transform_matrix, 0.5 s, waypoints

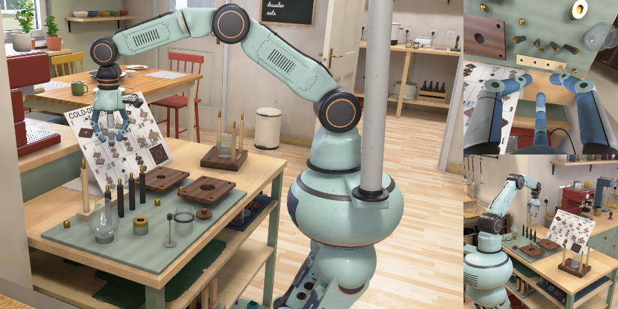R 629 7 236, -1 -1 -100, 68 73 -1, 34, tips 0 -25 146, 22 13 146, -21 12 146. Base. Camera 262 1290 657, 1 -94 -33, -100 -3 4
matrix: -0.731 0.683 -0.009 0.629 0.683 0.731 -0.006 0.007 0.002 -0.011 -1.000 0.236; gripper: 0.034; thumb: 0.000 -0.025 0.146; index: 0.022 0.013 0.146; middle: -0.021 0.012 0.146
base: 0.000 0.000 0.000

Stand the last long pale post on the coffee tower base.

matrix: -0.823 0.567 -0.002 0.690 0.567 0.823 -0.002 0.078 0.001 -0.003 -1.000 0.230; index: 0.022 0.012 0.146
